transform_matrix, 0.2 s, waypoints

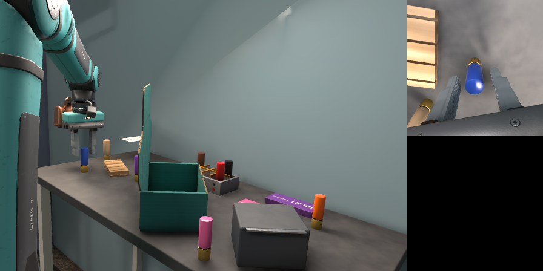R 483 512 66, -1 0 -100, -100 4 1, 42. Base. Camera -28 -395 329, 75 63 -19, 65 -76 6
matrix: -0.037 -0.999 -0.005 0.483 -0.999 0.037 0.000 0.512 0.000 0.005 -1.000 0.066; gripper: 0.042
base: 0.000 0.000 0.000

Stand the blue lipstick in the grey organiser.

matrix: -0.037 -0.999 -0.005 0.483 -0.999 0.037 0.000 0.512 0.000 0.005 -1.000 0.065; gripper: 0.017
